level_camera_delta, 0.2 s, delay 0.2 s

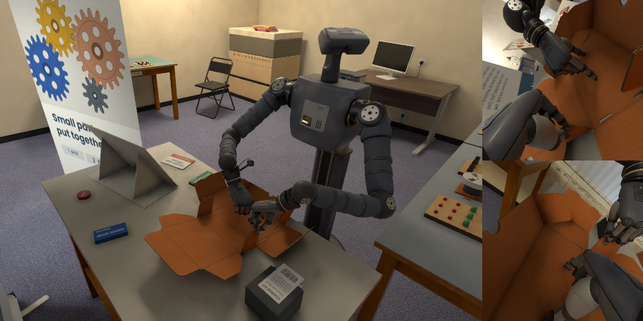R 35 744 886, -1 100 -1, 58 0 -82, 60, tips 15 -5 125, 16 95 127, 7 45 63, -10 43 56, -22 42 51. L 74 680 731, -31 91 -29, 76 6 -64, 0, tips 14 -38 124, 17 -50 125, 7 -44 69, -10 -40 61, -21 -39 55. Base. Camera 1559, 1 49 87, 100 -3 0

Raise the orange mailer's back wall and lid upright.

R498512503502500500485t500513502i500491501m500500500r499500500l500499501 L524514523501501498500t504477491i505523489m500500497r500499497l500500498 B500500500
